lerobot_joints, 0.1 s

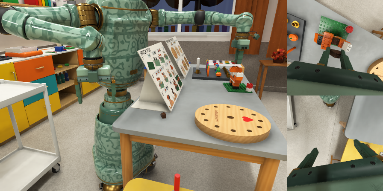R joints 111 91 -118 132 -129 92 -123, 334 -388 851, -1 0 -100, 68 74 0, 110. L joints 103 48 -98 68 -117 101 23, 597 388 905, -1 0 -100, 57 -82 0, 31. Torso joints 262. Base. Camera 896 -775 1110, -61 71 -35, 76 65 -1
{"right_j1.pos": 111.1, "right_j2.pos": 91.3, "right_j3.pos": -117.9, "right_j4.pos": 131.9, "right_j5.pos": -129.3, "right_j6.pos": 92.3, "right_j7.pos": -122.9, "right_grip.pos": 100, "left_j1.pos": 102.5, "left_j2.pos": 48.2, "left_j3.pos": -98.4, "left_j4.pos": 67.6, "left_j5.pos": -117.4, "left_j6.pos": 101.3, "left_j7.pos": 22.7, "left_grip.pos": 28, "t1.pos": 261.9, "forward.pos": 0.0, "left.pos": 0.0, "turn_left.pos": 0.0}

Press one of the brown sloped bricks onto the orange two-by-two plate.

{"right_j1.pos": 111.1, "right_j2.pos": 91.2, "right_j3.pos": -117.9, "right_j4.pos": 131.8, "right_j5.pos": -129.2, "right_j6.pos": 92.3, "right_j7.pos": -122.9, "right_grip.pos": 100, "left_j1.pos": 102.5, "left_j2.pos": 47.2, "left_j3.pos": -99.4, "left_j4.pos": 58.8, "left_j5.pos": -116.0, "left_j6.pos": 101.1, "left_j7.pos": 10.9, "left_grip.pos": 0, "t1.pos": 261.9, "forward.pos": -0.1, "left.pos": 0.2, "turn_left.pos": 0.0}
